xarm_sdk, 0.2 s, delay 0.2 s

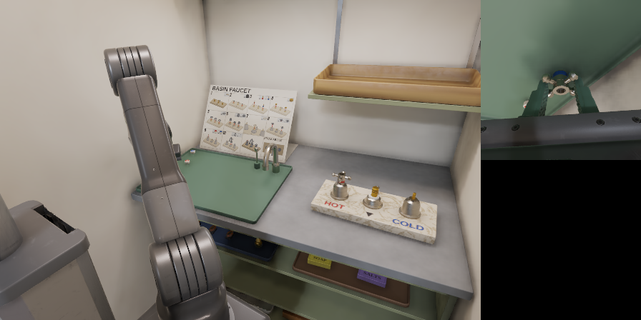R 467 517 32, 31 30 -90, -70 72 0, 35. Camera -201 -345 609, 70 53 -47, 58 -81 -6
arm.set_servo_cartesian([466.7, 517.3, 32.0, 179.9, 25.8, -135.9])
arm.set_gripper_position(271)

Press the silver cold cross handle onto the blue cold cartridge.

arm.set_servo_cartesian([465.8, 503.1, 57.6, 179.8, 25.9, -135.9])
arm.set_gripper_position(156)
